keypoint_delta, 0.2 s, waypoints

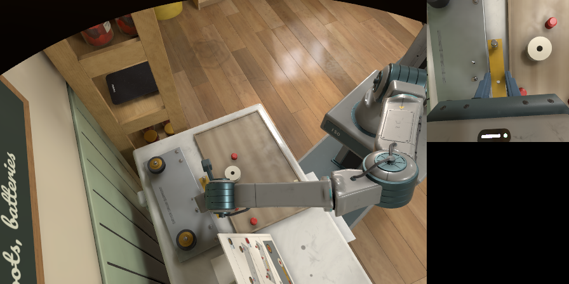R -68 858 304, -17 93 32, 90 1 43, 28. Base. Camera 919, -7 86 50, 100 8 0

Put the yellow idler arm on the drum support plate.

R494500501524500513476500491 B500500500
